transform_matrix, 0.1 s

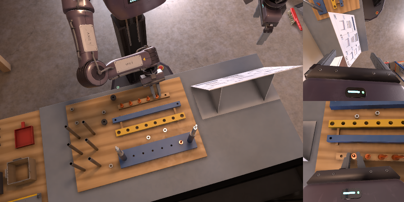R 358 -61 56, 57 -6 -82, -10 -99 0, 18. L 465 300 474, 0 0 -100, -86 50 0, 110. Base. Camera 831 -284 1216, -36 15 -92, 45 89 -3
right matrix: 0.816 -0.102 0.570 0.358 -0.084 -0.995 -0.058 -0.061 0.573 -0.001 -0.820 0.056; gripper: 0.018
left matrix: -0.504 -0.864 -0.004 0.465 -0.864 0.504 -0.003 0.300 0.004 0.002 -1.000 0.474; gripper: 0.110
base: 0.000 0.000 0.000

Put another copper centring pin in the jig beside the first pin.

right matrix: 0.816 -0.102 0.569 0.358 -0.084 -0.995 -0.058 -0.061 0.572 0.000 -0.820 0.056; gripper: 0.000
left matrix: -0.504 -0.864 -0.004 0.464 -0.864 0.504 -0.002 0.300 0.004 0.002 -1.000 0.474
